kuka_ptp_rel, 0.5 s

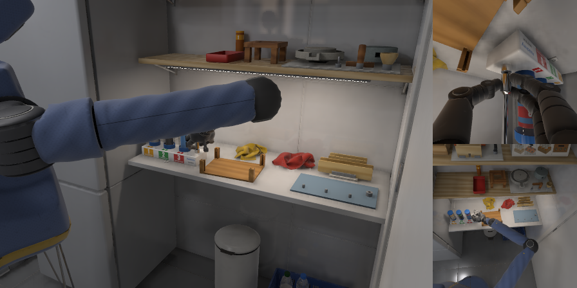R joints 97 24 -112 99 -18 -5 9, 867 199 98, 33 72 -61, -90 43 2, 11, tips 0 -17 175, 15 18 177, -15 16 177. Torso joints 622. Base. Camera -46 -1044 652, 60 73 -34, 77 -64 0

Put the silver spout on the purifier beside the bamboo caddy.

PTP_REL {A1 -0.38, A2 -0.11, A3 -0.06, A4 -0.32, A5 0.19, A6 -0.02, A7 -0.32}
GRIP(0.0)
SET_thumb({thumb_x 0.0, thumb_y -29.2, thumb_z 16.6})
SET_index({index_x 0.0, index_y 26.9, index_z 13.4})
SET_middle({middle_x 0.0, middle_y 25.1, middle_z 12.5})
